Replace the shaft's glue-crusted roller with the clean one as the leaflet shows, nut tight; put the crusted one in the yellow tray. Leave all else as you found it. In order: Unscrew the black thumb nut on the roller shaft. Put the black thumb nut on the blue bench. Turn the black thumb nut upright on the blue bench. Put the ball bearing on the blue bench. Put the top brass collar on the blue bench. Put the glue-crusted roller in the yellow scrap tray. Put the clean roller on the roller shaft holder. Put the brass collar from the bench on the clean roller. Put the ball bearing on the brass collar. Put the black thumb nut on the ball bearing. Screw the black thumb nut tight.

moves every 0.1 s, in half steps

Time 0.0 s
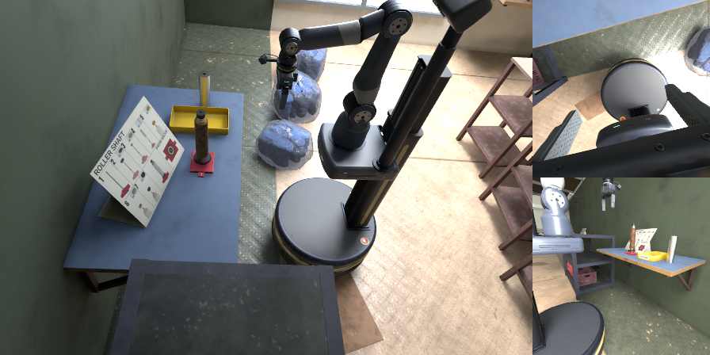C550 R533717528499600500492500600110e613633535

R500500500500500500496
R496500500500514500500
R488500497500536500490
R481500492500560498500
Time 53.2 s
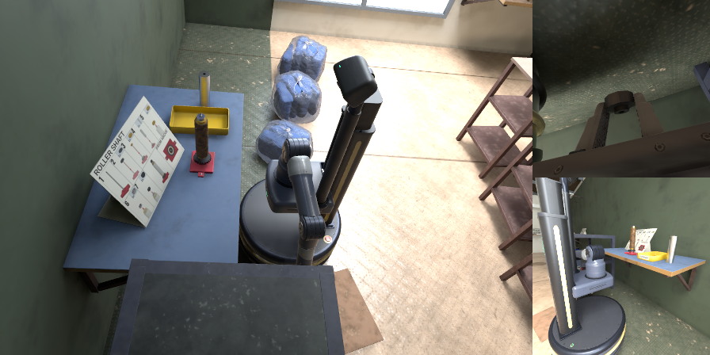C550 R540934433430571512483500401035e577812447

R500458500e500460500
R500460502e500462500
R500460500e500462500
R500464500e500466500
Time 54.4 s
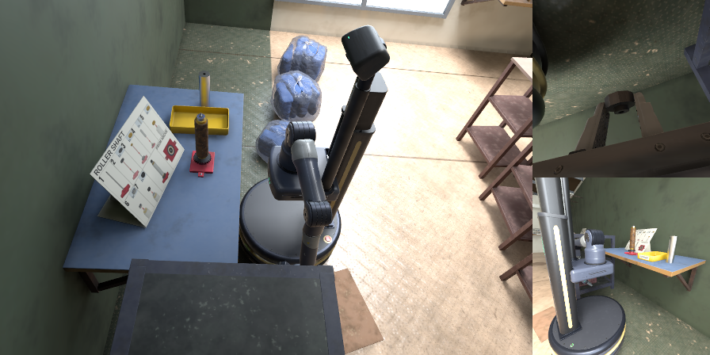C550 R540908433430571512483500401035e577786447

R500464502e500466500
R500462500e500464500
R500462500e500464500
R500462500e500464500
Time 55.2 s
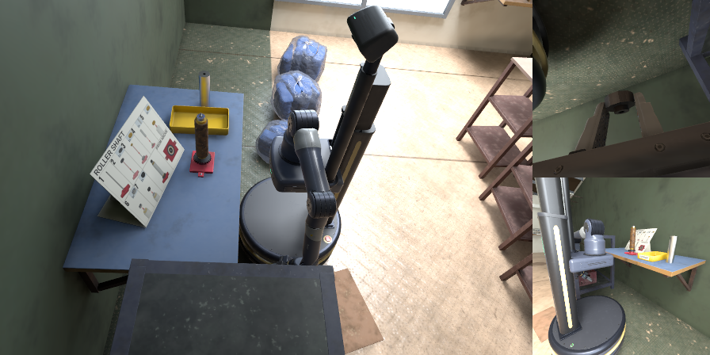C550 R540893433430571512483500401035e577771447

R500458500e500460502
R498462500e500464502
R498468502e498472502
R500474502e500476502
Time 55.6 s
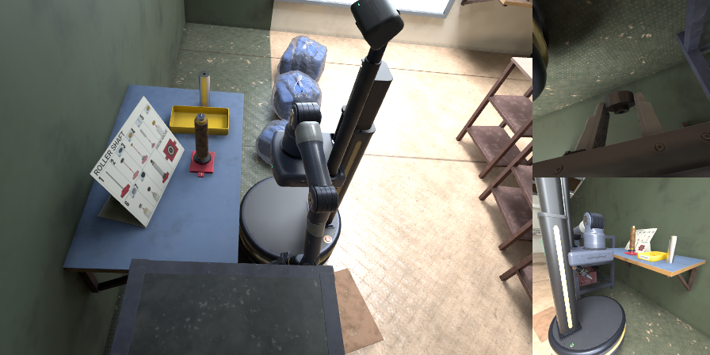C550 R540885433430571512483500401035e577763447

R500480500
R500488500e500490500
hold
hold
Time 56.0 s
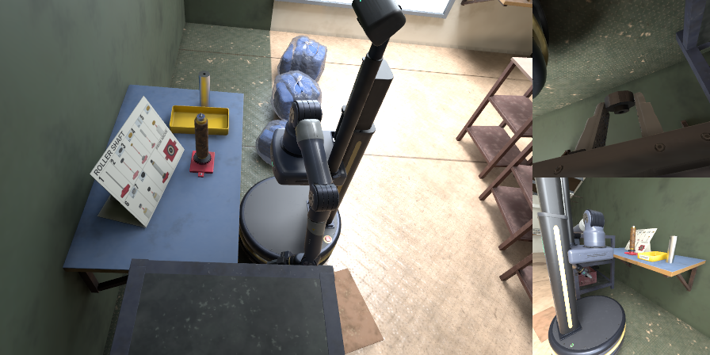C550 R540883433430571512483500401035e577760447

R500498502
hold
hold
R500482502500500496500
R502462502499500492500
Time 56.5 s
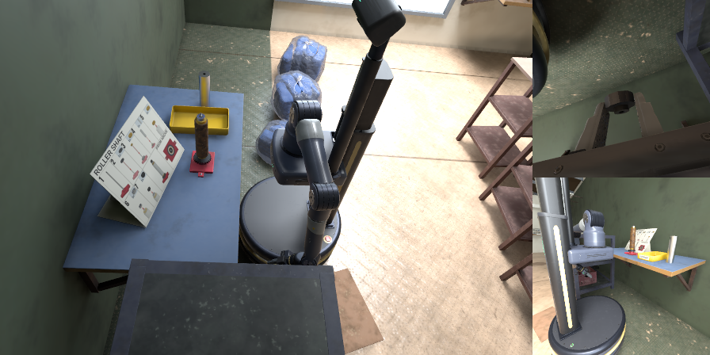C550 R540881433432572512483500401035e577758447

R502436500497500488500
R502412502498500484500
R504400502498500480500
R504394502496498478500
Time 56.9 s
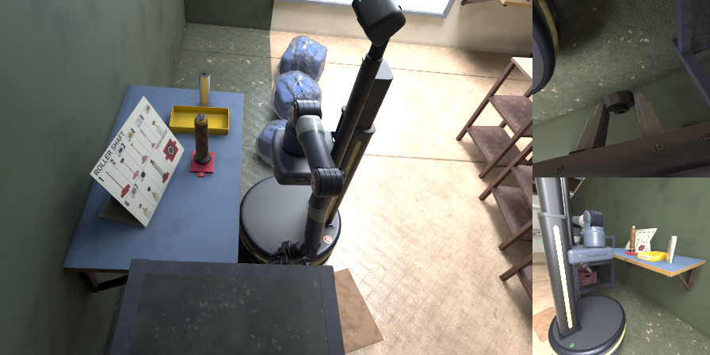C550 R541862433442581509484500401035e574735445

R504394502496498478500
R504396504498500478500
R504392502498500478500
R504392502498500480500
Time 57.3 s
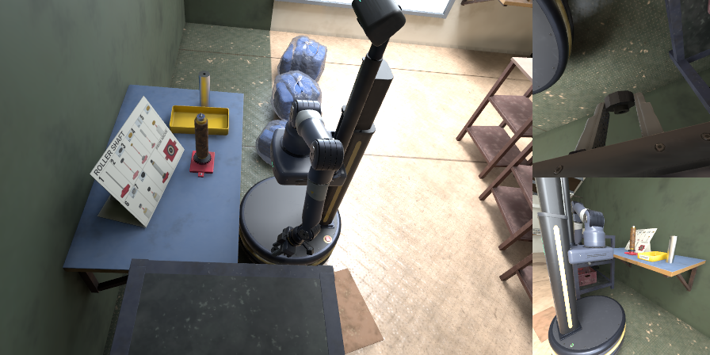C550 R542838434456590506485500401035e567707450

R504394502498500480500
R504392502496500478500
R504396504498500478500
R502396504498500476500
